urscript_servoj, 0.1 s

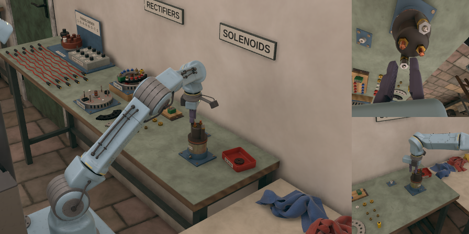R joints 12 45 44 72 -57 90 -123, 649 113 164, -1 -1 -100, -80 -60 1, 22. Torso joints 487. Camera -399 -1164 1080, 53 70 -48, 79 -61 -1
servoj([0.2046, 0.7809, 0.7650, 1.2491, -0.9946, 1.5730, -2.1385])
rq_move(176)
set_torso([0.487])

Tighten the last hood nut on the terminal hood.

servoj([0.2227, 0.7962, 0.8027, 1.2437, -1.0331, 1.5882, -2.3751])
